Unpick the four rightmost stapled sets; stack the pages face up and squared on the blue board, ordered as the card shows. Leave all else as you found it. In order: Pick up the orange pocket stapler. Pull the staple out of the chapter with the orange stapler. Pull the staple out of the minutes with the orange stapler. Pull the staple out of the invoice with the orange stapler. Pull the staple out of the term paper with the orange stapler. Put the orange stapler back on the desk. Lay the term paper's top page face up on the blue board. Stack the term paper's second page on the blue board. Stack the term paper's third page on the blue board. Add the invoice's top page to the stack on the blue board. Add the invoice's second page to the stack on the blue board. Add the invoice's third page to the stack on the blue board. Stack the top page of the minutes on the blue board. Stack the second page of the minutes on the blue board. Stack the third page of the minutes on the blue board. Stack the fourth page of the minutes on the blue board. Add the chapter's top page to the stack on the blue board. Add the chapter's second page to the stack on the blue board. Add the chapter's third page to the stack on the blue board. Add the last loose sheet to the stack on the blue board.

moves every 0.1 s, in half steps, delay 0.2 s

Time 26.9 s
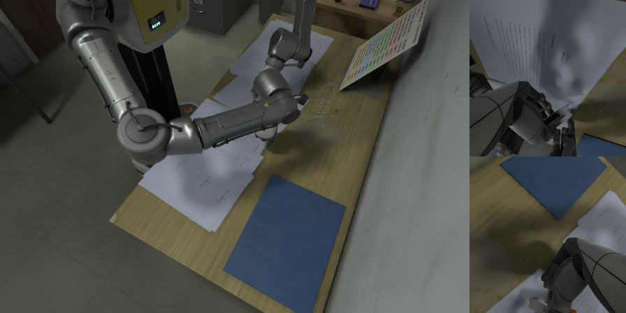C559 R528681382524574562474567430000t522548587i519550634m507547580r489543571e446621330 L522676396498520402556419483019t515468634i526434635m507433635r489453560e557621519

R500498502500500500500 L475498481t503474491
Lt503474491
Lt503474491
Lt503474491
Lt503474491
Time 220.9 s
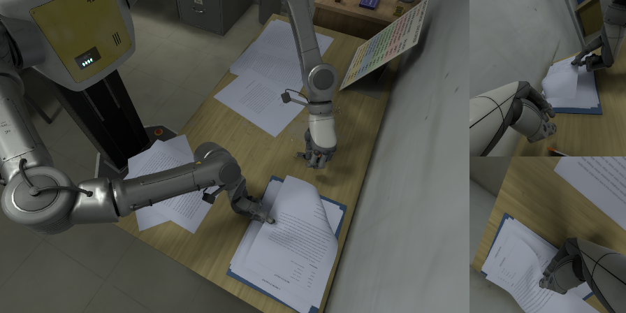C559 R519680305585527454476596512000t517541636i518555635m507549567r489547560e413613291 L552671347501600495482505598009t516462634i526437635m507437635r489456571e517575442

R486504503509500514500t502520493 L480498439
R494500500t502520493 L489496476
Rt502520493 L498496500
Rt502520493
Rt502520493
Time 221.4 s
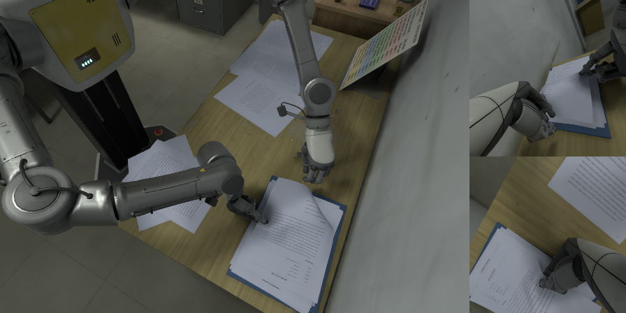C559 R515683306580541457464591520000t517541635i518555636m507549567r489547560e414613291 L549671336501600495482505598009t516462634i526437635m507437635r489456571e514576432

Rt502520493
R496498498t502520493
R496498498t502520493
Rt502520493
Rt502520493
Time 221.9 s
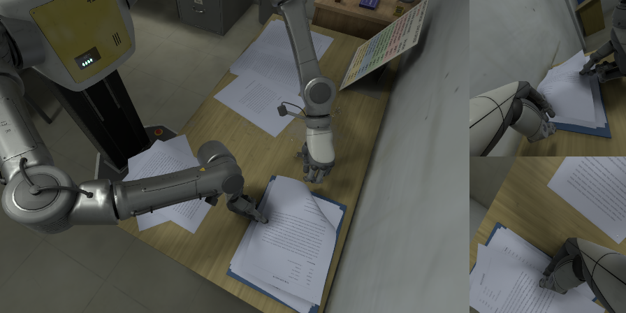C559 R515683306580541456464591520000t517541635i518555636m507549567r489547560e414613291 L549671336501600495482505598009t516462634i526437635m507437635r489456571e514576432

Rt502520493
Rt502520493
Rt502520493
Rt502520493
Rt502520493
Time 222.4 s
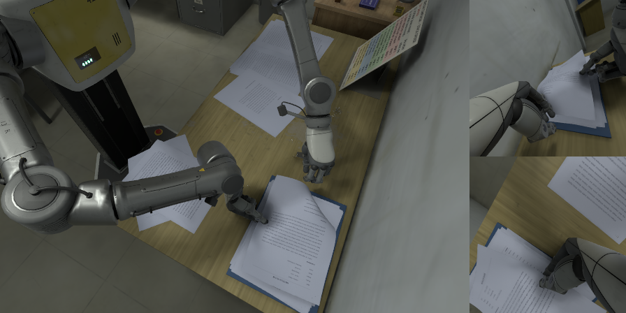C559 R515683306580541456464591520000t517541635i518555636m507549567r489547560e413613291 L549671336501600495482505598009t516462634i526437635m507437635r489456571e514576432

Rt502520493
Rt502520493
Rt502520493
Rt502520493 L503498522
Rt502520493 L514498561
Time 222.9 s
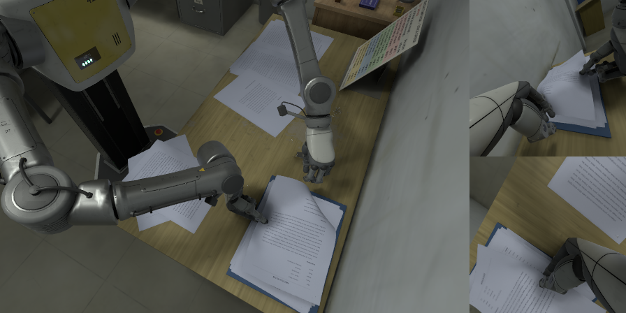C559 R515683306580541456464591520000t517541635i518555636m507549567r489547560e413613291 L549671336501600495482505598009t516462634i526437635m507437635r489456571e514576432

R502480500t502520493 L519498577
R512442498498500498500t502520493 L512498548
R518410491496500494500t502520493 L503498514
R518400489t502520493
R514400491498500494500t502520493
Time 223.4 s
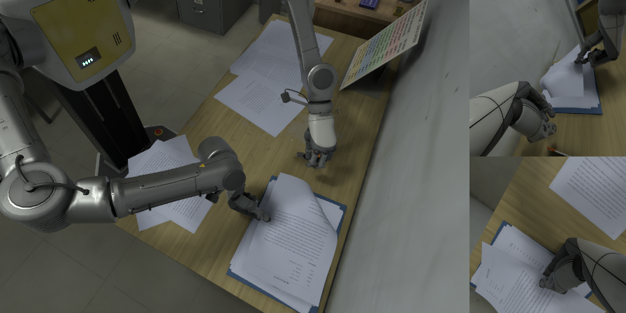C559 R517675305581539456465592519000t517541635i518555636m507549567r489547560e414610291 L552671348501600494482506598009t516462634i526437635m507437635r489456571e517575442

R512398496498500494500t502520493
R508398498496500494500t502520493
R506398498496502494500t502520493
R506400496496504492500t502520493
R510400496494508488500t502520493
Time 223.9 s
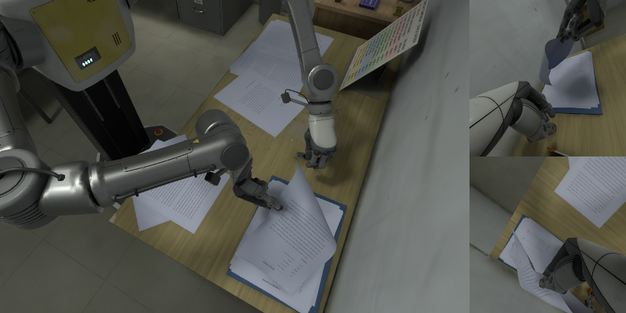C559 R521649303583534455470594516000t517541635i518555636m507549567r489547560e414597289 L552671347501600495482505598009t516462634i526437635m507437635r489456571e517575442

R514424495489510484500t502520493
R522472493485508477500t502520493
R526520489483504473500t502520493 L498498502
R528548487483502471500t502520493
R522550489485500475500t502520494e510540504
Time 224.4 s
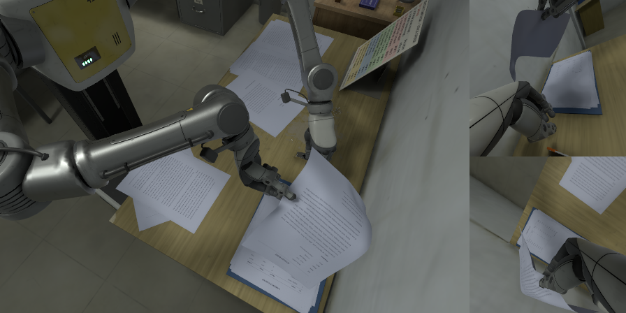C559 R525632301583518448484598509000t517541635i518555636m507549567r489547560e414588290 L552671348501600495482505598009t516462634i526437635m507437635r489456571e517575442

R508528498491498484500t502520494
Rt502519493
R496500500t502519493
R494518500t502519493
R490558504500500502500t502519493
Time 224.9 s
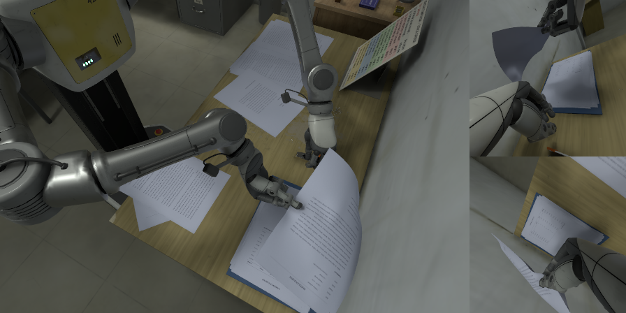C559 R529639300585501447499600501000t517542636i518556636m507549567r489547560e415594290 L552671348501600495482505598009t516462634i526437635m507437635r489456571e517575442

R486588507502500504500t502519493
R482598509504500506500t502519493
R478594511504500508500t502519493e502550508
R472594513506500510500t502519493e504544510
R472586513509500514500t502519494
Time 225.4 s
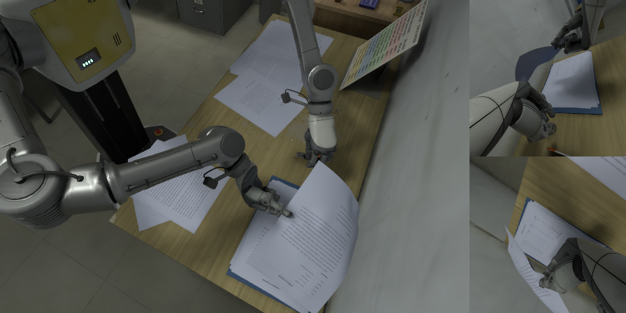C559 R526657301585505447495600503000t517542635i518556636m507549567r489547560e415603291 L552671347501600495482505598009t516462634i526437635m507437635r489456571e517575442

R472578513511500518500t502520494
R472562511513500522500t502520493
R472548511517500525500t502519493
R474530513517500527500t502519493 L491498482
R476514513515500525500t502519493 L480498441
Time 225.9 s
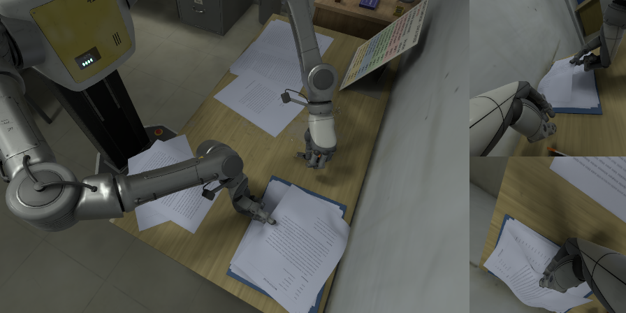C559 R519678304582523448481597512000t517542636i518556636m507549567r489547560e415612292 L552671347501600495482505598009t516462634i526437635m507437635r489456571e517575442

R482506509513498518500t502519493 L477498427
Rt502519493 L484496453
R496498500502500502500t502519493
Rt502520493
Rt502520493
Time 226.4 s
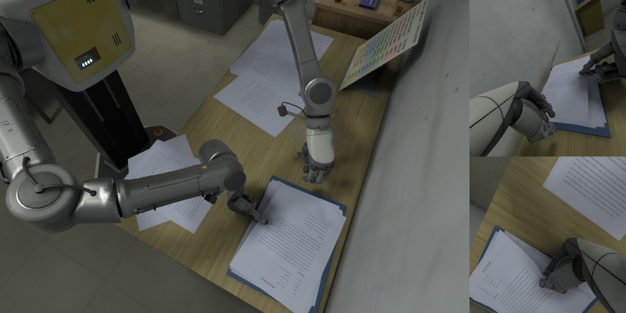C559 R515683306578540452466592521000t517541636i518555636m507549567r489547560e415613292 L549671336501600495482505598009t516462634i526437635m507437635r489456571e514576431

Rt502520493
Rt502520493
Rt502520493
R498498502t502520493
R496498502t502520493
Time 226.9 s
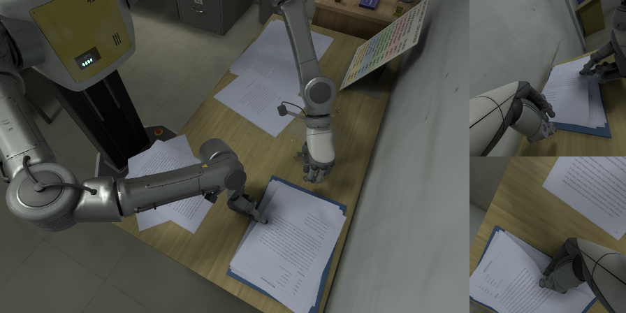C559 R515683306578540452466592521000t517541636i518555636m507549567r489547560e415612292 L549671336501600495482505598009t516462634i526437635m507437635r489456571e514576432

R486498507500496500500t502520493
R474498511500492500500t502520493
R464498513500490500500t502520493
R462498513500490500500t502520493
R468500513500490500500t502520493
R476500511500490500500t502520493
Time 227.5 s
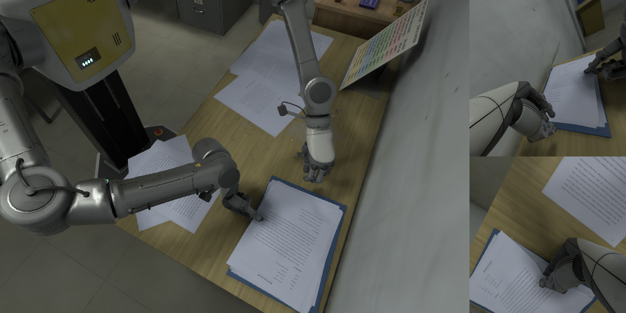C559 R511683308580540455465592520000t517541636i518555636m507549567r489547560e412612290 L549671336501600495482505598009t516462634i526437635m507437635r489456571e514576432

R496498500500490502500t502520493
R514496491500490500500t502520493
R528498487500490500500t502520493
R529500485500490500500t502520493e512498508
R529496485500492500500t502520493
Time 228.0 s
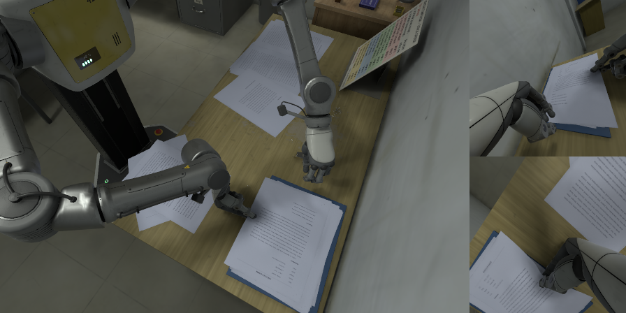C559 R508683309584540463463591516000t517541636i518555636m507549567r489547560e408612287 L549671336501600495482505598009t516462634i526437635m507437635r489456571e514576432

R524496487500492500500t502520493
R512498494t502520493
R504498498t502520493
Rt502520493
Rt502520493
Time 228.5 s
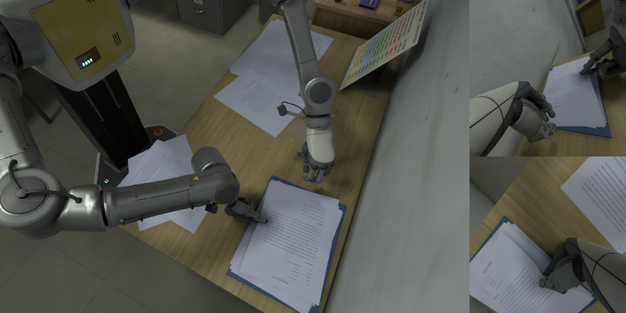C559 R515683306586541469461591514000t517541636i518555636m507549567r489547560e410611289 L549671336501600495482505598009t516462634i526437635m507437635r489456571e514576432

Rt502520493
Rt502520493
R498498504t502520493
Rt502520493
R498498504t502520493
Rt502520493
Rt502520493
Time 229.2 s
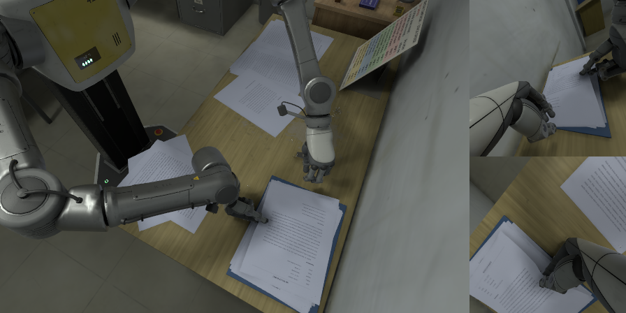C559 R515683306586541469462591514000t517541636i518555636m507549567r489547560e410611289 L549671336501600495482505598009t516462634i526437635m507437635r489456571e514576432

Rt502520493
R490498504t502520493
R480498509500504500500t502520493
R468498513t502520493
R465498517500504500500t502520493
R465498517500506500500t502520493
R471498515t502520493
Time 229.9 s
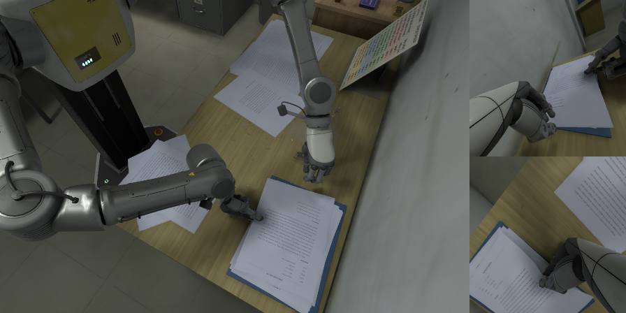C559 R511683308585541467462591515000t517541636i518555636m507549567r489547560e409611288 L549671336501600495482505598009t516462634i526437635m507437635r489456571e514576432

R484498507500504500500t502520493
R506498498500504500500t502520493
R522498491500506500500t502520493
R530498489t502520493
R530498487500504500500t502519493
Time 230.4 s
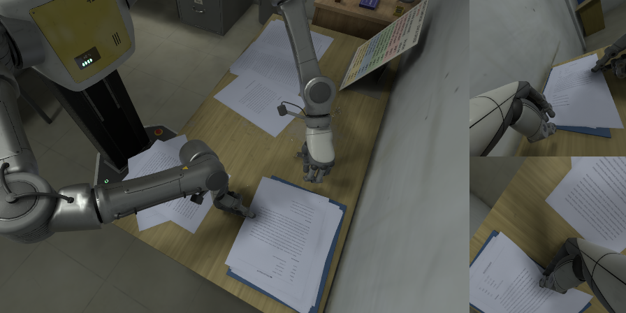C559 R508683309584541464463591516000t517541636i518555636m507549567r489547560e407611287 L549671336501600495482505598009t516462634i526437635m507437635r489456571e514576432

R526496487500504500500t502520493
R518496491t502520493
Rt502520493
Rt502520493
Rt502519493
